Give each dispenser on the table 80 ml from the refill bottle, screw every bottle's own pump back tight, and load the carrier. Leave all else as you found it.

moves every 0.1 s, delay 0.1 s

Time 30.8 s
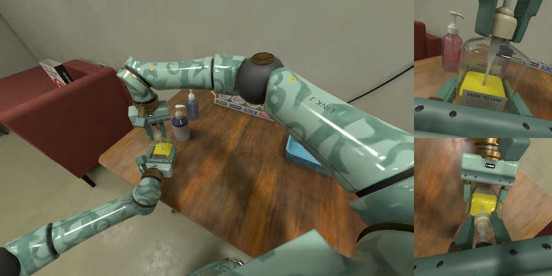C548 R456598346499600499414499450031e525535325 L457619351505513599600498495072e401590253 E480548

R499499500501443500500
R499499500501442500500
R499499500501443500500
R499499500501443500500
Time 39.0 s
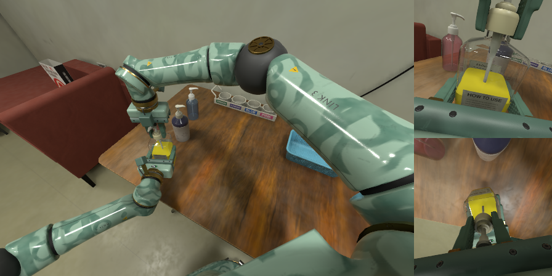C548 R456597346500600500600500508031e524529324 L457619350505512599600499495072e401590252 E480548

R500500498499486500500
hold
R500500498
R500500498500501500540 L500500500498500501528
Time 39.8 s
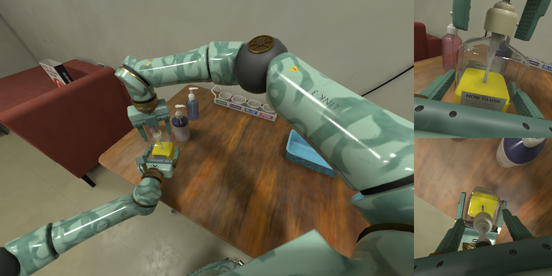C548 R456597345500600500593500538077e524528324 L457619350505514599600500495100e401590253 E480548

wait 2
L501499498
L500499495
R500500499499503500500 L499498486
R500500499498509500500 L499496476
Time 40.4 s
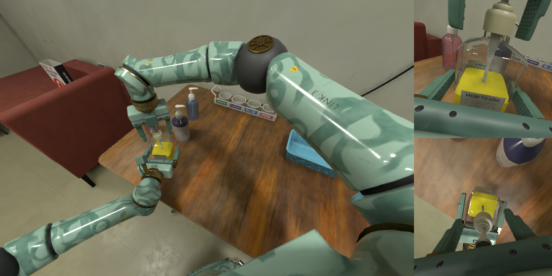C548 R456597345500600500593500537077e523528324 L457619349505514599600500495100e400590251 E480548

R500499499496519500500 L498495466
R500498499494529499500 L498494462
R500499499492537500500 L499495468
R500500499491542501500 L499497477
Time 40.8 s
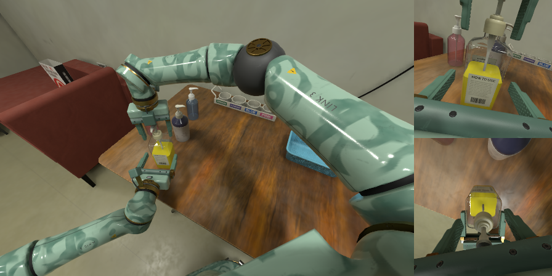C548 R455597345500600494599501513077e523530324 L456617337505514599600500495100e395591244 E480548

R500500499491544502500 L500498489
R500500499491545503500e519512509
R499500499492544505500
R499500499493544507500
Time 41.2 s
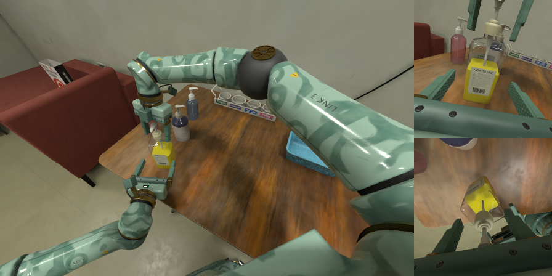C548 R455597345490598484588501452077e527533326 L456616331505514599600500495100e393591240 E480548

R499499499494544508500
R499499499495544508500
R499499500496544509500
R499499500497544510500
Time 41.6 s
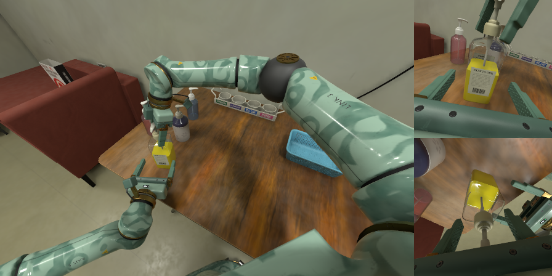C548 R455597345468594490534501406077e544539331 L456616331505514599600500495100e393591240 E480548

R499500500499544510500
R499499501500545510500
R499499501502544510500
R500499501504544509500
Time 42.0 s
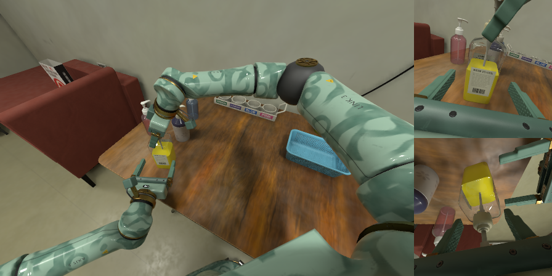C548 R454597346456589511479501402077e550540332 L456616331505514599600500495100e393591240 E480548

R501499501505544508500
R501499502506545507500
R500499502508545506500e461484493
R501499502509544504500e448468487
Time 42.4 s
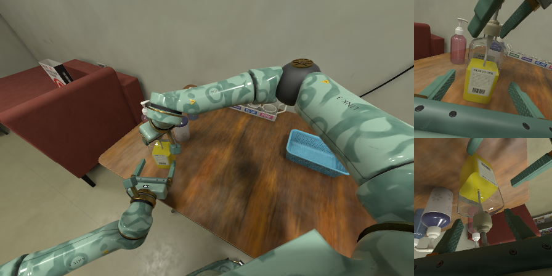C548 R455597346463582543425500434077e546540331 L456616331505514599600500495100e393591240 E480548

R503498502509543503500e441462480
R504499502509541501500e442467474
R503498502507532500500e454481476
R502497501505521500500
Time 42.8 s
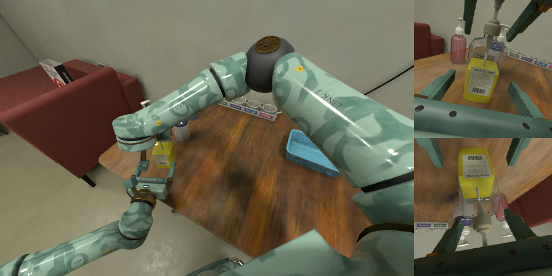C548 R455597347493574567401500489077e525528324 L456617331505514599600500495100e394591240 E480548

R502498500503511500500
R502499499501504500460
R501499499500501499460
R500499500500500500465
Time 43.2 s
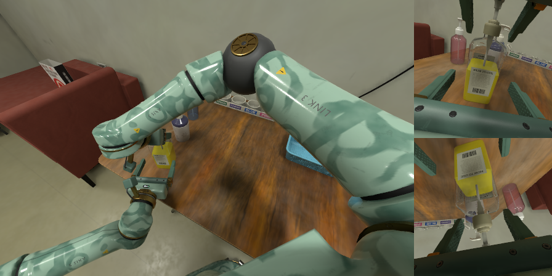C548 R456596347506571571400499509059e517526320 L456617331505514599600500495100e394591240 E480548

hold
hold
hold
hold
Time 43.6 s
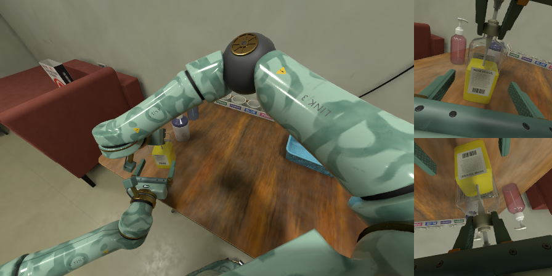C548 R456596347506571571400499509031e517526320 L456616331505514599600500495100e393591240 E480548

hold
L500500500
hold
hold
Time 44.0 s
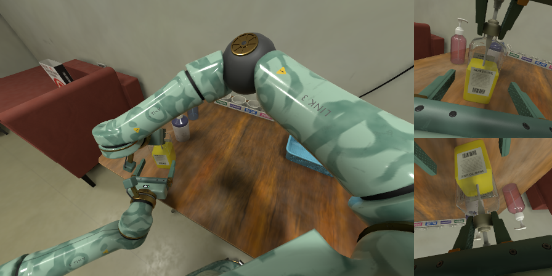C548 R456596347506571570400499509031e517526320 L456617331505514599600500495100e393591240 E480548

hold
R500497499
R500492500500500499500
R500482500
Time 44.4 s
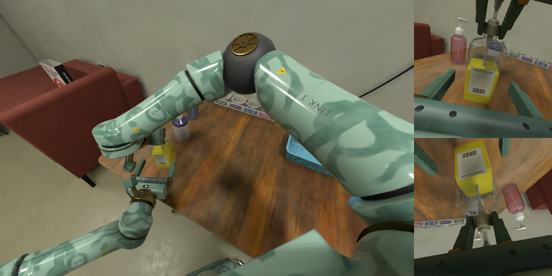C548 R456596347506571571400499509031e517526320 L456617331505514599600500495100e393591240 E480548

R500471500
R500459500500501500500
R501451500
R500447500
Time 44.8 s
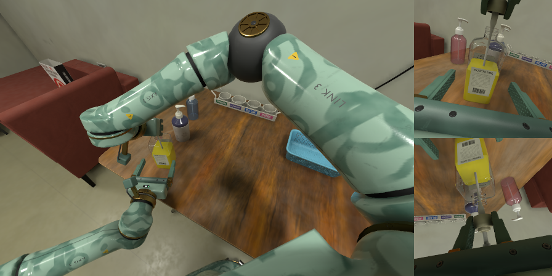C548 R456582347507571570400500509031e519515318 L456617331505514599600500495100e394591240 E480548

R500446500
R500448501
R500452501
R500464500
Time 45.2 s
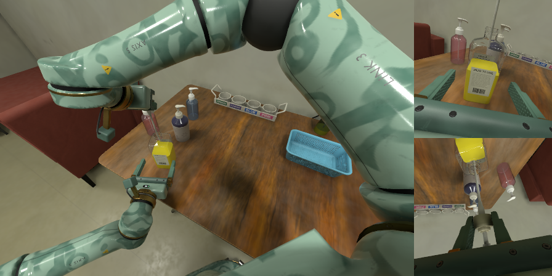C548 R456560347507571570400500509031e523503315 L456617331505514599600500495100e394591240 E480548

R500476500
R500489500
R500496500
hold
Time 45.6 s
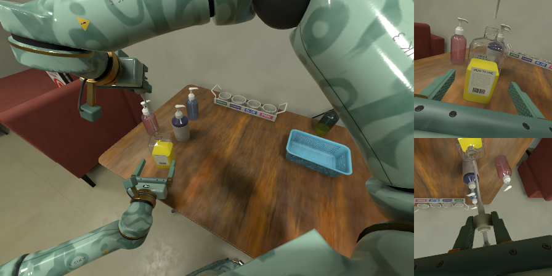C548 R456552347507571570400500509031e523500313 L456617331505514599600500495100e394591240 E480548

hold
hold
hold
hold
hold
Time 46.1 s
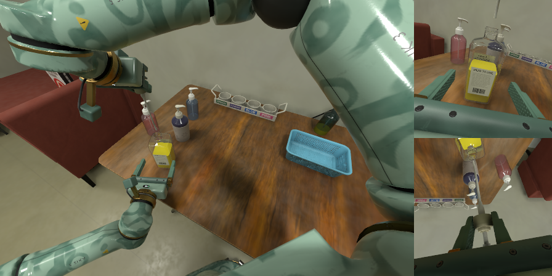C548 R456552347507571570400500509031e523500313 L456617331505514599600500495100e394591240 E480548

R508500501500500506500
R518500502499500513500
R534499505496500522500 L501500500
R545498507493500529500
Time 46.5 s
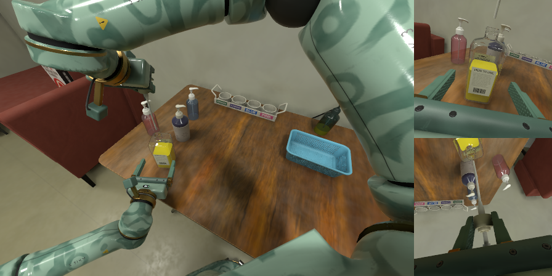C548 R459552348501571570401492509031e530500317 L456617331505514599600500495100e394591240 E480548

R552499508489500534500
R555501509485501534500
R557504509479502532500
R557507509475502530500
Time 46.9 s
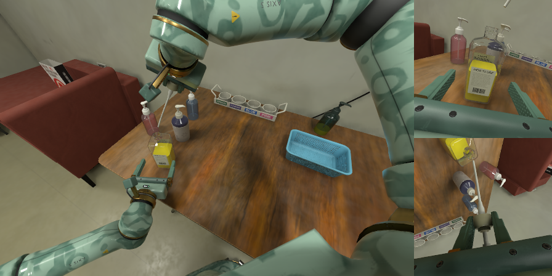C548 R482552352463574557417446516031e579519326 L456617331505514599600500495100e393591240 E480548

R557511508472502525500
R557515508469501521500
R555521508466501515500
R554526509465502511500
